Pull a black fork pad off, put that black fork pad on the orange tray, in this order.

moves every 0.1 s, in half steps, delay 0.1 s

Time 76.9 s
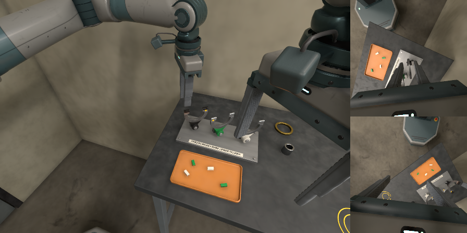C544 R541564296500600500456500590128e540530218 L510592374500600500477500597036e432527408

L503514499
L505534499500502500494
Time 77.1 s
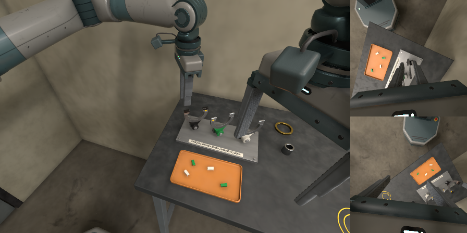C544 R541564296500600500456500590128e540530218 L510592374500600500477500597031e432527408

L508552498
L508562498500502500495
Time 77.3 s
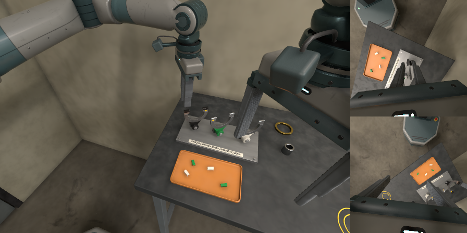C544 R541564296500600500456500590128e540530218 L510595374500600500478500598025e432528408

L505552499
L501538498
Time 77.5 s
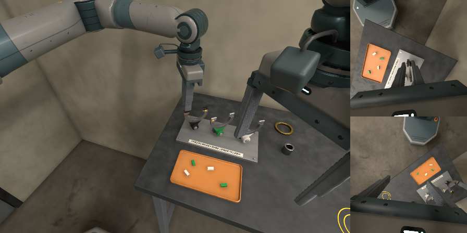C544 R541564296500600500456500590128e540530218 L511602374500600500478500598020e433532408

hold
L499508497
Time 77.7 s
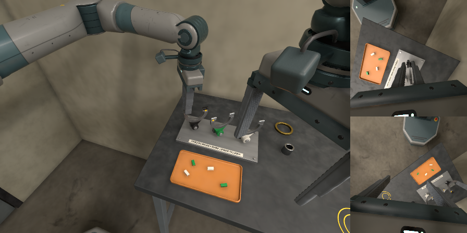C544 R541564296500600500456500590128e540530218 L511604374500600500478500598020e433533408

hold
L499498497500500500480
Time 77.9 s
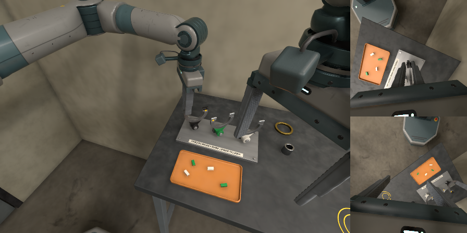C544 R541564296500600500456500590128e540530218 L511605374500600500478500598020e433534408

hold
hold
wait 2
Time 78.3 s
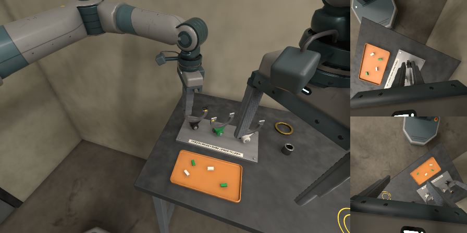C544 R541564296500600500456500590128e540530218 L511604374500600500478500598020e433534408

hold
hold
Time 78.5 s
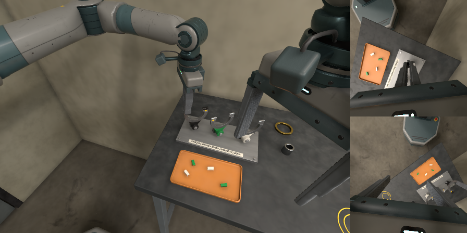C544 R541564296500600500457500590128e540530218 L511604374500600500478500598008e433534408

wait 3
L498494499e504496498
L498490499e501492498
L498482499e505486496
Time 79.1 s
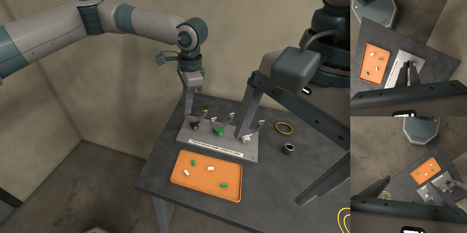C544 R541564296500600500457500590128e540530218 L511604374500600500478500598008e433534408

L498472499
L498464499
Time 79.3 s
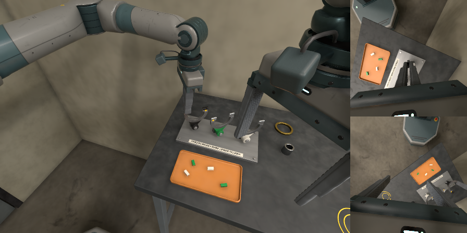C544 R541564296500600500456500590128e540530218 L511604374500600500478500598008e433533408

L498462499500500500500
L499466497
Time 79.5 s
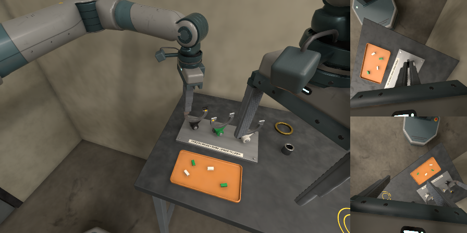C544 R541564296500600500456500590128e540530218 L511601374500600500478500598008e433531408

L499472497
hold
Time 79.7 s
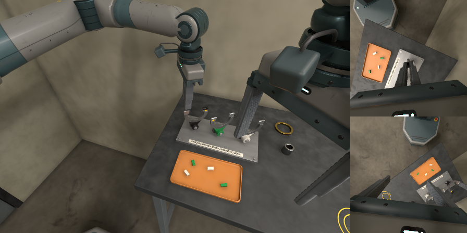C544 R541564296500600500456500590128e540530218 L511598374500600500478500598009e433530408

L497490498
hold
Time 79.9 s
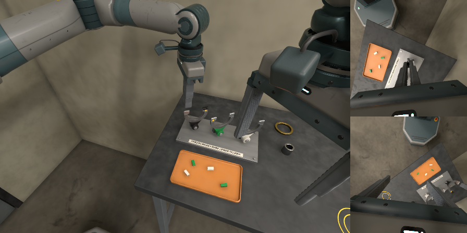C544 R541564296500600500456500590128e540530218 L511597374500600500478500598008e433529408

L498496499
hold
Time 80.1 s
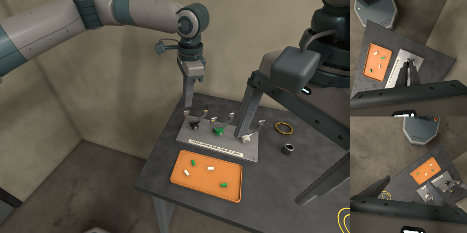C544 R541564296500600500457500590128e540530218 L511596374500600500478500598008e433529408

hold
L503498479
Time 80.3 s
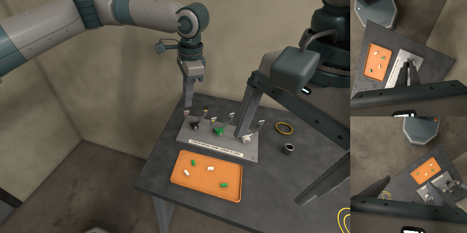C544 R541564296500600500456500590128e540530218 L511596374500600500478500598008e433529408

L507498456
L512498426
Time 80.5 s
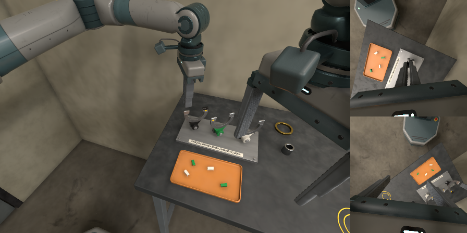C544 R541564296500600500457500590128e540530218 L512596373500600500478500598008e433529408

L517498406
L521498387e567496455
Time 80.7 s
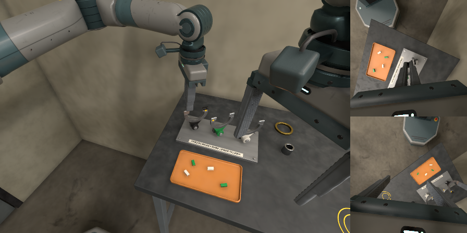C544 R541564296500600500457500590128e540530218 L513596367500600500478500598008e436529406

L523498375e574494448
L525502367e578496441
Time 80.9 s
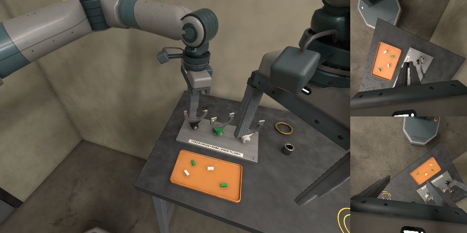C544 R541564296500600500457500590128e540530218 L515596356500600500478500598008e444528401

L526510365e582502434
L523530371e576514435
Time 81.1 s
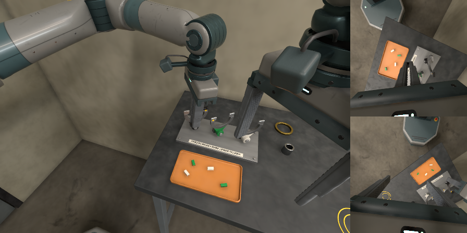C544 R541564296500600500457500590128e540530218 L518597345500600500478500598008e450528396

L521554383e570528439
L517582406
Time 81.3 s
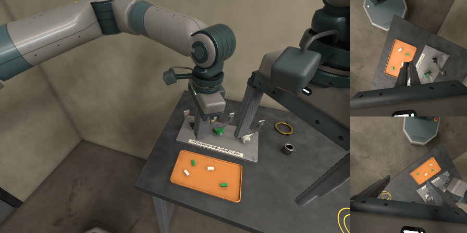C544 R541564296500600500456500590128e540530218 L519599337500600500478500598008e453528393

L512604431
L508608458
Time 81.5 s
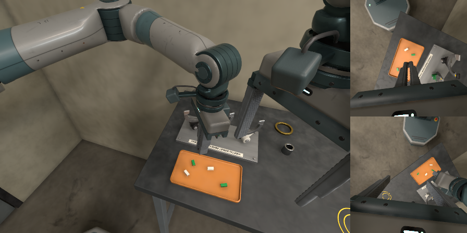C544 R541564296500600500456500590128e540530218 L521606330499600500478500598008e459531389

L501598478
L500576493499498497500
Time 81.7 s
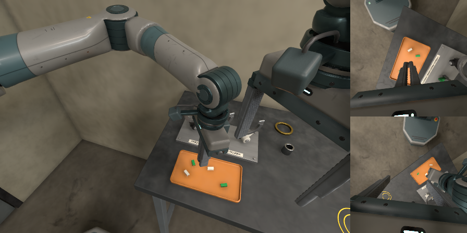C544 R542564296500600500456500590128e540530218 L522615326499600500478500598008e462536386

L498556496
L498532499
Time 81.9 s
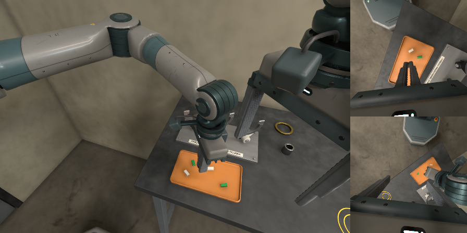C544 R542564296500600500456500590128e540530218 L522621326500600500478500598008e462541385

L498516499
hold
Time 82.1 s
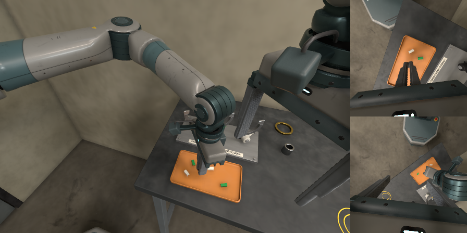C544 R541564296500600500457500590128e540530218 L522624326500600500478500597008e462543385

hold
hold
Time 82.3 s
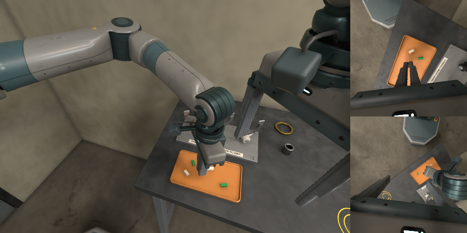C544 R541564296500600500457500590128e540530218 L522625326500600500477500597008e462544385

L497510501
L497522501e502512497
L497532501e507516492
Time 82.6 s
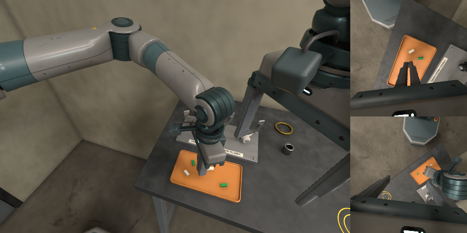C544 R541564296500600500457500590128e540530218 L522625326500600500477500597008e462544385

L498532499
L498526499
